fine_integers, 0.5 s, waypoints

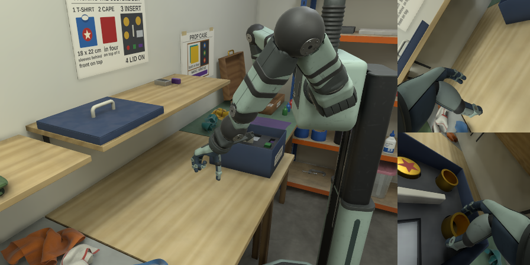R 334 -373 120, 0 3 -100, 93 36 1, 66, tips 12 -1 104, 20 78 105, 5 78 105, -9 34 54. L 399 241 221, 0 0 -100, -84 54 0, 66, tips 13 1 105, 20 -78 105, 5 -79 105, -8 -34 55. Base. Camera 293 1046 693, 15 -91 -39, -99 -16 0
33394,-37275,11976,-17683,-25773,-331,6590,1250,-54,10434,1999,7793,10547,516,7799,10523,-854,3364,5443,39864,24075,22099,-15128,27515,7,6645,1265,52,10453,2006,-7825,10516,527,-7882,10537,-820,-3382,5543,0,0,0

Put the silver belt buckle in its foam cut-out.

33403,-37302,13677,-17683,-25775,-332,6521,1246,13,10434,1994,7835,10541,508,7863,10548,-858,3374,5469,39855,24072,22099,-15127,27515,7,6666,1273,28,10456,2003,-7844,10514,522,-7901,10537,-820,-3361,5551,8,2,6
